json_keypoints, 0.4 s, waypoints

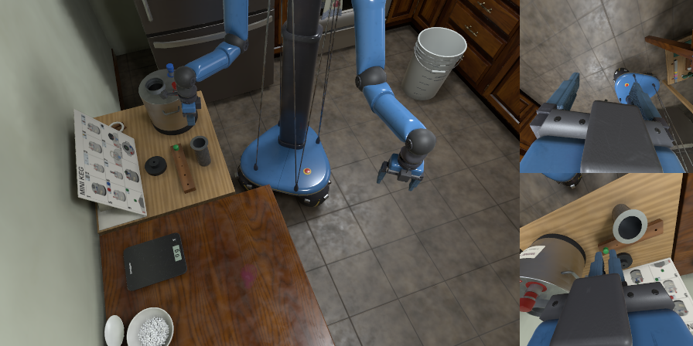R 425 -323 218, 5 -9 -99, 91 42 1, 13. L 526 472 265, 0 0 -100, 0 -100 0, 94. Base. Camera 1193 225 1250, -50 -17 -85, -29 96 -3
{"right": {"points": [419.6, -312.5, 337.5, 410.6, -329.9, 218.0, 440.2, -316.2, 218.3]}, "left": {"points": [525.8, 471.8, 384.9, 525.8, 414.9, 264.9, 525.8, 528.9, 265.0]}, "base": [0.0, 0.0, 0.000]}

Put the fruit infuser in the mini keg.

{"right": {"points": [468.1, -287.2, 294.0, 453.4, -294.4, 174.0, 483.0, -280.7, 174.0]}, "left": {"points": [526.1, 472.0, 384.7, 526.1, 414.9, 264.7, 526.1, 528.9, 264.6]}}
